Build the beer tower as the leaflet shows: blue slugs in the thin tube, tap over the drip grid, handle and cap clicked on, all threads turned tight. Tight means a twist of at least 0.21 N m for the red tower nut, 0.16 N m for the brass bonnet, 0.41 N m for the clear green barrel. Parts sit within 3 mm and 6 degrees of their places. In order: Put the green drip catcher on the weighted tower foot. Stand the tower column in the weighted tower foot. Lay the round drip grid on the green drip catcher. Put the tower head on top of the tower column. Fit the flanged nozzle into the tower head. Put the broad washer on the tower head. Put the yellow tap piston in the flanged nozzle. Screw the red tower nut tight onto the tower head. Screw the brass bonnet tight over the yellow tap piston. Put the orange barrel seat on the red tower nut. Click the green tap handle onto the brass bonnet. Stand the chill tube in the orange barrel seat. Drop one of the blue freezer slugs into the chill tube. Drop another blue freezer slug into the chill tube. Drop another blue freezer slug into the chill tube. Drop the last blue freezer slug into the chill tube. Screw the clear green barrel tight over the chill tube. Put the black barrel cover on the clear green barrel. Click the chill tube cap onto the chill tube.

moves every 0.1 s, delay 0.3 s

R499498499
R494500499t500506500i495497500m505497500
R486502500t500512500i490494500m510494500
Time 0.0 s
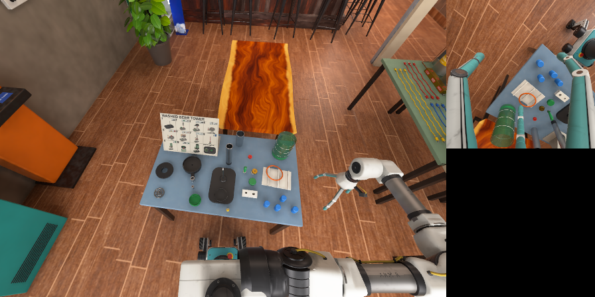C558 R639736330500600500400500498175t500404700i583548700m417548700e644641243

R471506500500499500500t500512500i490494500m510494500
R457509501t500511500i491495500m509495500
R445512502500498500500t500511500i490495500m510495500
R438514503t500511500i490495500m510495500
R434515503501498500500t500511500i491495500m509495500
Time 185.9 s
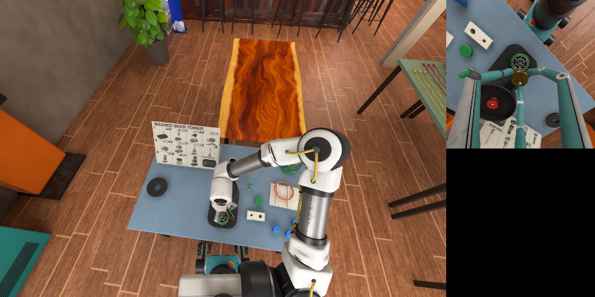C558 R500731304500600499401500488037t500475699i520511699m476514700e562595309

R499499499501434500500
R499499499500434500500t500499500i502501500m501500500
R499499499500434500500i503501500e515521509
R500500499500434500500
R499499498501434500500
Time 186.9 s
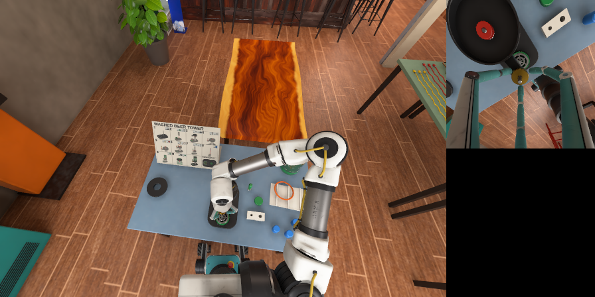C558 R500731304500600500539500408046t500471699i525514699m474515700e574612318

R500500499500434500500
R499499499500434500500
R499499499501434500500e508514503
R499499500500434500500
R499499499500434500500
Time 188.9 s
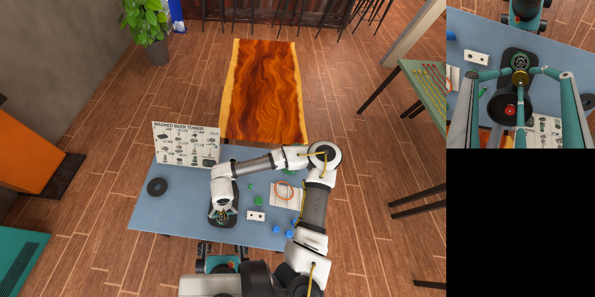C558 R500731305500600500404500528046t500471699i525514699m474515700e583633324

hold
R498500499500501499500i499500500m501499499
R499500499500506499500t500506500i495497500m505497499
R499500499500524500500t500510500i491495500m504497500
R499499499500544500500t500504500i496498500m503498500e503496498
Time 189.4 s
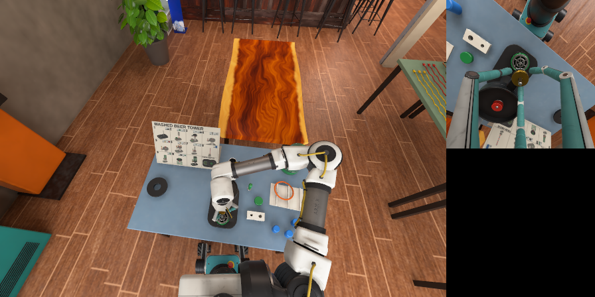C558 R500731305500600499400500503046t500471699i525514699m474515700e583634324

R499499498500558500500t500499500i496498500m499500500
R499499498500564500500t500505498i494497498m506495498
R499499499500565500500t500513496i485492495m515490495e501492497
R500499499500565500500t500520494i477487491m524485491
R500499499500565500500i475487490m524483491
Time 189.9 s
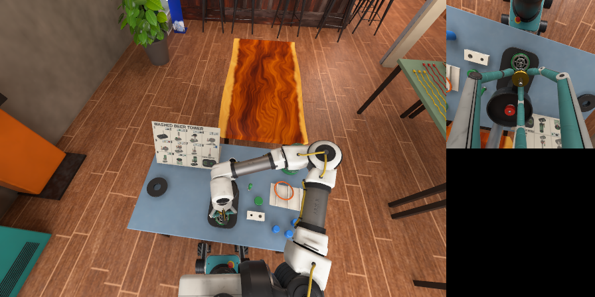C558 R500732305500600499411500545037t500476700i520511700m477514700e582632324

R500499499500565500500e500492497
R500499499500565500500
R500499498500565500500i474488490e499490497
R500499498500565500500m521481492
R500499498500565500500e498489497
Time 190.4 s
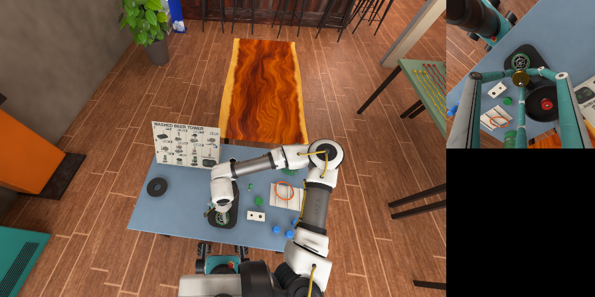C558 R500731304499600500479500598032t500479698i519510699m480515699e582629322

R500499497499565500500i474490491
R500498497499565500500e497488496
R500498496499566500500
R500499496500565500500
R500499496500565500500e496487496
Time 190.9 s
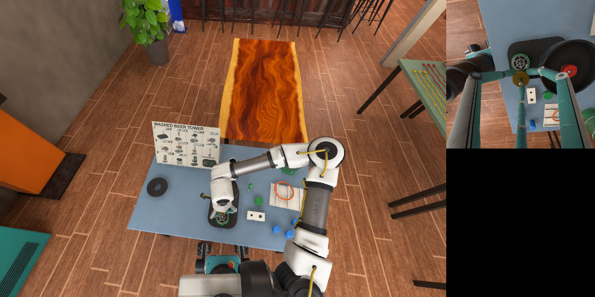C558 R500732305499600501577500564032t500479698i520509699m480515699e580624321

R500499496499565500500i473491490m519481491e495485495
R499498496499565500500e493486495
R499498496499565500500i472491490e496489496
R498498496499565500500e495489496
R498498495499565500500e494487495
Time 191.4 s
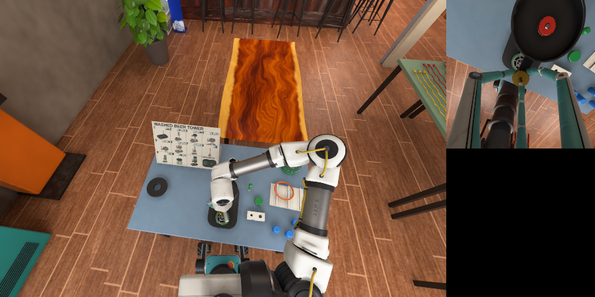C558 R500732305500600501598501480032t500478699i520509699m481514699e578618319

R497498496500565500500e491484494
R497498496500565500500e491483493
R497498496500565500500
R497498497500565501500
R496498498500565501500i475492491m522485492
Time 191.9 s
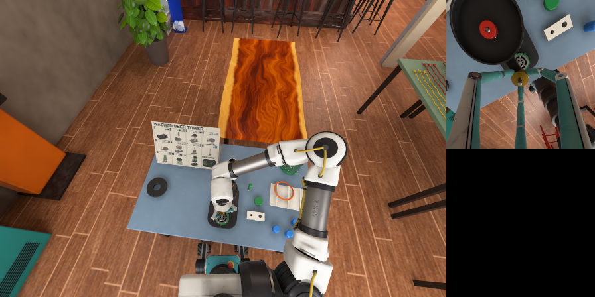C558 R500732305500600500527500404032t500477699i519509699m479512699e574612317

R496498498500565501500e491483491
R496498498500565500500i477490491m523485491e488480490
R497498499500564500500e487479488
R497498499500555500500
R497498499500544501500e487480487
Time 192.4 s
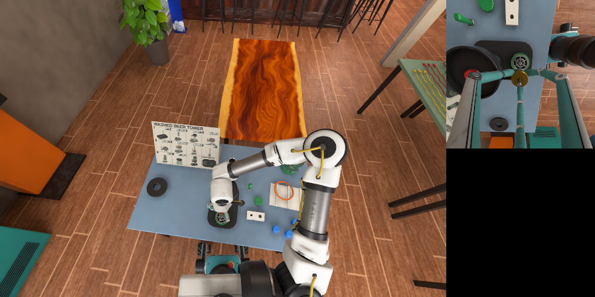C558 R500732304500600500434500425032t500477699i517510699m478512699e568604314

R498498500500526501500
R498498500500513500500i478490491m524486491
hold
hold
hold
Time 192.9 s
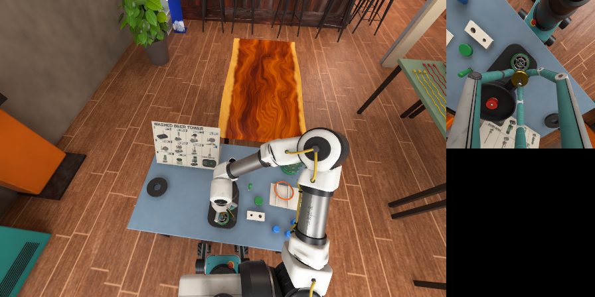C558 R500732304500600500400500492032t500477699i517510699m478512699e561595309

R499498499500498501500t500515496i483492494m518489494
R499498499500496501500t500505499i494497498m506496498
R499498500500491500500t500499500i501500500m499500500
R498498499500483500500t500499500i501501500m499501500
R498498499500467500500t500498500i501501500m499501500
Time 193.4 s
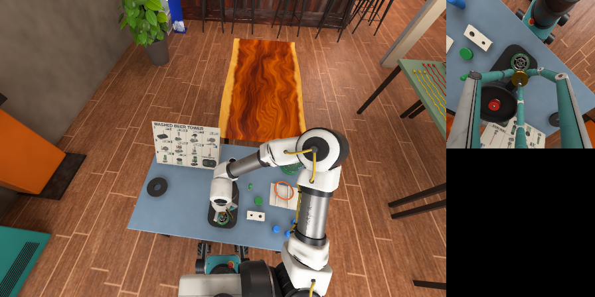C558 R500732304500600500400500496032t500477699i517510699m478513699e561595309

R499499499500452500500t500498500i502501500m498502500e515515509
R499499500501441500500t500498500i503501500m497502500
R499500499501438500500t500498500m499501500
R499499499501437500500
R500499499500437499500
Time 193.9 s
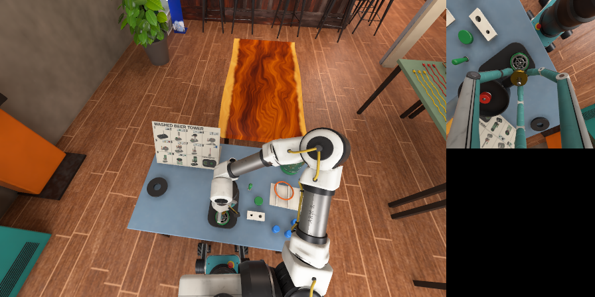C558 R500731305500600499408499460039t500473699i519511699m476514699e565598312

R499499499500437499500
R499500499500437499500i503502500e512520509
R499500499501437500500
R499499499501437500500i503502500e510514505
R499499498500437500500
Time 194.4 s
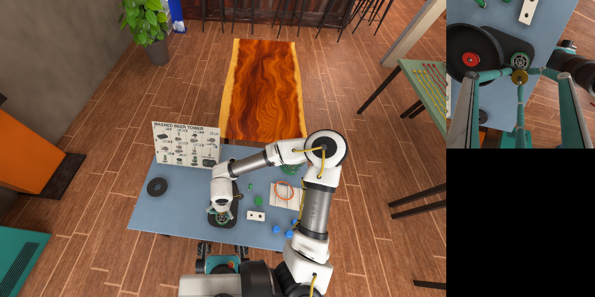C558 R500731305500600500470500404043t500471699i522512699m474515700e571608316

R499499499500437500500t500499500
R499499499500437500500e512517505
R500499499501436500500
R499499498500436500500e508512503
R499499499500440500500
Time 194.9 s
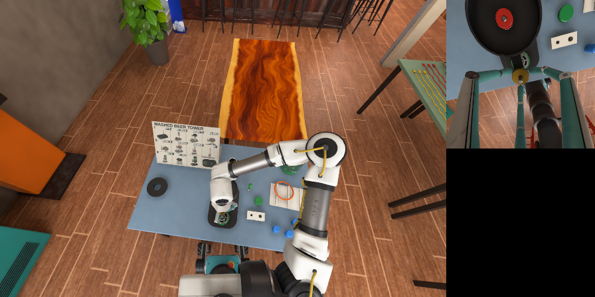C558 R500731304500600500569500428045t500471699i525514699m474515700e575615319

R499499500500459500500
R499499499500479500500
hold
hold
R499500499
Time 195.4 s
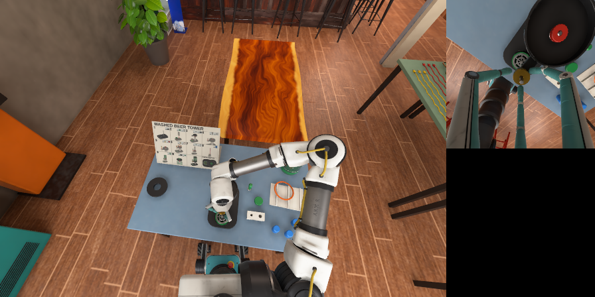C558 R500731304500600500600500504046t500470699i525514699m474515700e578620321

Rt500502500i498499500m502499500
R500500499501501500500t500508500i493496500m507496500
R500501499501506500500t500502500i497499500m503498500
R499501499500523500500t500507498i490495497m510494497
R499500499500541500500t500511496i482491494m515491494e498492497
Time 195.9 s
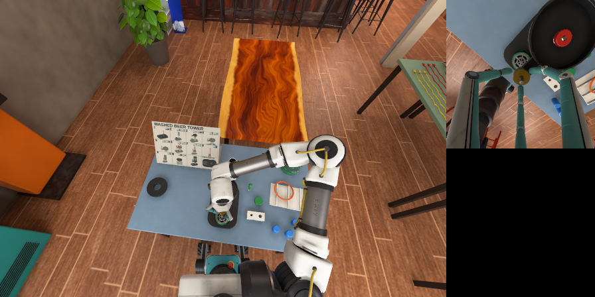C558 R500732304500600500599500514044t500472699i524514699m475514700e578621321

R499499499500549500500t500508497i487493496m510494496
R499499499500547499500t500508498i485493496m512493496
R499499499500543500500t500509498i484493495m513493496
R499499499500541500500t500511497i482493494m513492495
R500498499500540500500t500509498i483494495m512493496e498491496
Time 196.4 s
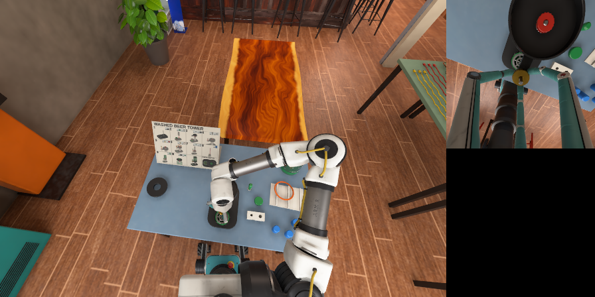C558 R500732304500600500597500475034t500476698i522511699m481511698e577618320

R500499498500540500500
R499499498500541500500t500511497i483494495m514493495
R500499498500541500500t500510498i485494496m513494496
R499498498500541500500t500512497i482493495m516493495e497490496
R500498498500540500500t500514496i480492494m518492494
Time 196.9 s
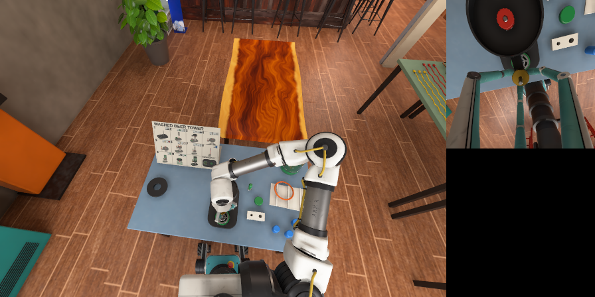C558 R500732305500600500558500419034t500476698i521511698m481510698e575615319

R500499498500540500500t500516495i478490493m521490493
R500499498499540500500e496491495
R500499498499541500500
R500498498499541500500
R500498497500541500500
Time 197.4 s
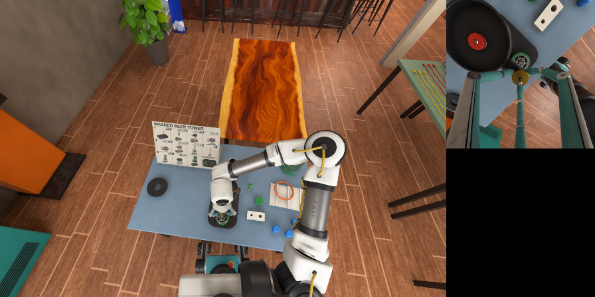C558 R500732305500600501506501400033t500476698i521510699m481510698e573610317

R500498497500540500500
R499498497500540499500e492487494
R499499497500540500500m523490492
R499498498500541500500
R500498497500541500500
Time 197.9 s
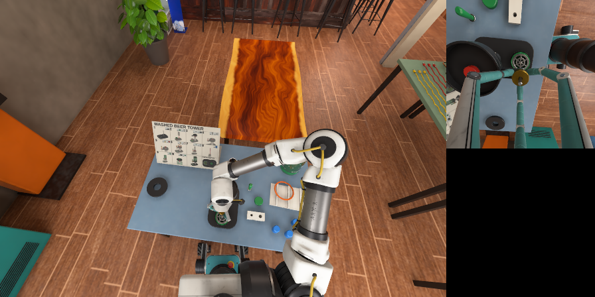C558 R500732305500600500442500419033t500477698i520511699m480510699e570605315

R500498497499541500500
R499499497499538500500
R499498497500527500500i478492493
Ri477494493m521485492
R499499499500495500500i476496492m520484491
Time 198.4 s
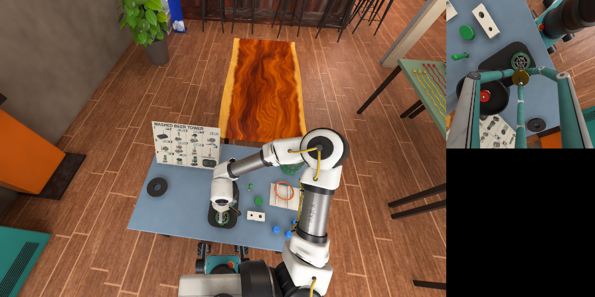C558 R500732305500600500407500462033t500477698i521510699m480512699e566599312

Rm519483491
hold
hold
hold
R499499499500499500500t500509498i484497496m514489495
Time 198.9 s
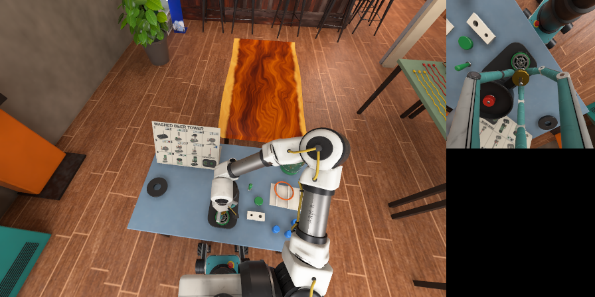C558 R500732305500600500403500478033t500478698i521510699m481513699e565598311

R499499499500498500500t500502499i496499499m503498499
R499499499500492500500t500499500i501500500m499500500
R499499499500484500500t500499500i501501500m499501500
R499499499500466500500t500498500i502501500m499501500
R498499499500449500500m499501500
R499499499501438500500
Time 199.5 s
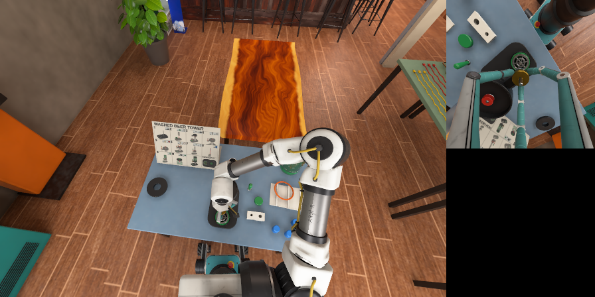C558 R500732305500600500404500473035t500476698i522510699m479513699e565599312

R499499499501435500500e514520509
R499499499501434500500
R499499498500434499500t500499500i501502500m499501500
R499499499500433500500t500499501i502502500e512519507
R499499499500433500500t500499501m499501500
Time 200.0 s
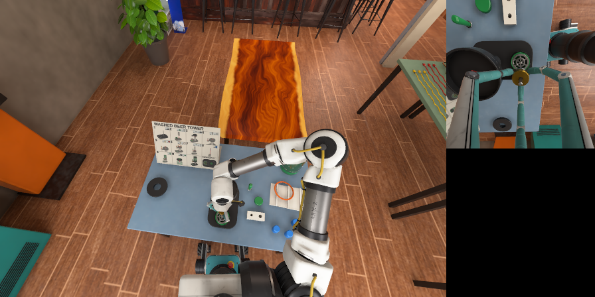C558 R500732305499600500446500416039t500474698i523511699m477514699e571606315

R499500499501433500500t500498501i501501500m499500500
R499499499501433500500m498500501
R499499499501433500500t500498501i500501501e509515504
R499499499500433500500
R499499499500434500500
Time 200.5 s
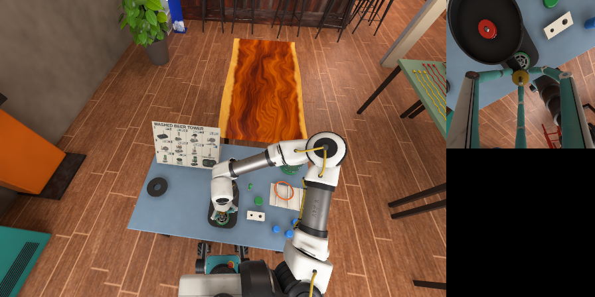C558 R500732305500600499534500406043t500473699i525513699m476515699e575614319

R499500499500437500500e508513503
R499500499501456500500
R499499499
R498499499500493500500
Ri503495499
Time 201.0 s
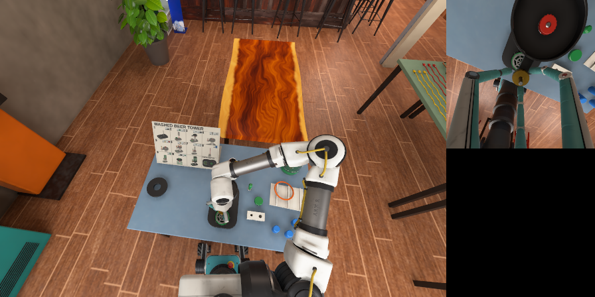C558 R500732305500600500598500480046t500471700i525514700m474515700e578621321

Ri503494499
hold
Rt500503500i500493500m503498500
R496498498500502500500t500505500i495492500m505497500
R496498498500506500500t500505500i493491500m505497500
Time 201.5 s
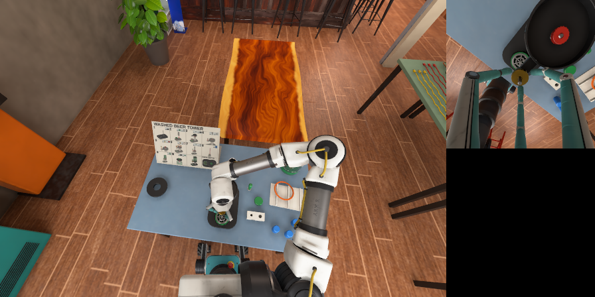C558 R500732305500600500600500509047t500471700i524519699m474515700e578621321

R496498497500523500500t500501500i497493500m505497500
R496498498501541500500i496492499m505497500
R497499498501550500500t500502499i499494498m502499499e498489497
R498499499500549500500t500509497i489491496m510494496
R499499499500546500500t500516495i479488492m519488492
R499499499500545500500i479491494m517489494
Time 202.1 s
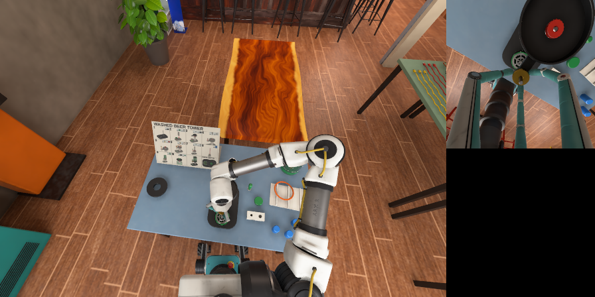C558 R500732304500600500600500494038t500474700i521516701m480512700e577620321

R499499499500544500500i476494493m516487494e498491496
R499499499500497500500t500515496i472496492m516483493
Ri471498492m514481493
Ri470499492
Ri472495492m517484493
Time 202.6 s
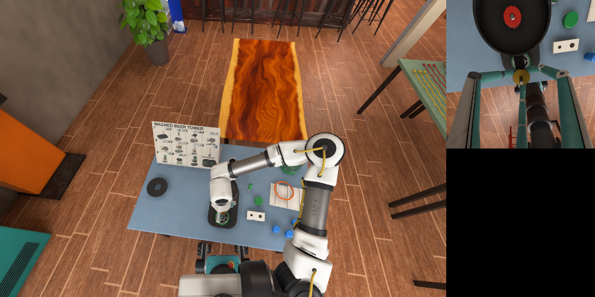C558 R499732305500600500565500424033t500478698i525506699m485515699e575616320

Ri474494492m520485492
Rt500516496i472492491m522483491
R499499498500505500500t500517495i470492490m523483490
R499499498500510500500
R499499497500515500500i470493490
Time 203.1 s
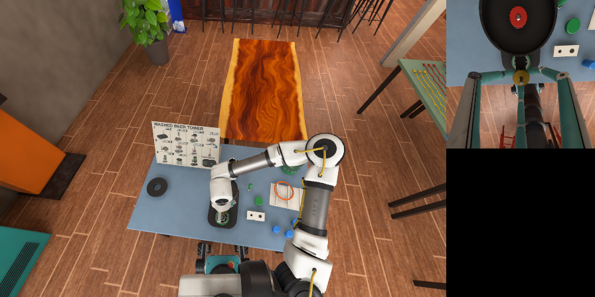C558 R499732305500600500577500436033t500478698i522510699m482512699e576617320

R499499497500516500500
R499499498500513500500i468495490m521480490
R499499498i467497490
hold
Ri467498490m520478491
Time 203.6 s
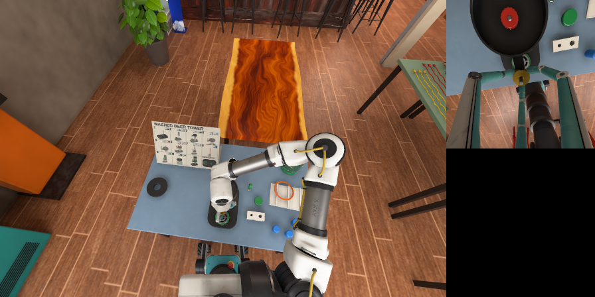C558 R499732305500600500565500424033t500478698i523508699m483514699e576617320

hold
Rt500515496i471498492m518484493
Rt500506498i488499497m507492497
R499498497t500499500i501500500m500501500
R499497497t500499500i501500500m499501500
